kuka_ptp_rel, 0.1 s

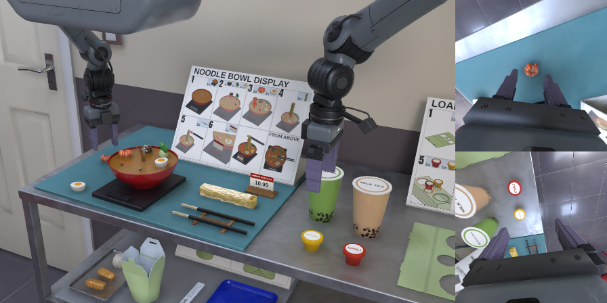R joints 86 63 -132 127 -52 -27 51, 268 -305 1079, 0 0 -100, -100 -7 0, 94. L joints 63 52 -118 71 -38 -2 -2, 408 449 930, 0 0 -100, 91 -42 0, 53. Torso joints 717. Base. Camera -658 -633 1556, 78 47 -40, 52 -86 1

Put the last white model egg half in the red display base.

R: PTP_REL {A1 0.04, A2 0.05, A3 0.00, A4 0.01, A5 -0.03, A6 0.01, A7 -0.02}
L: PTP_REL {A1 -0.69, A2 -0.76, A3 0.06, A4 -1.10, A5 0.47, A6 0.28, A7 -0.03}
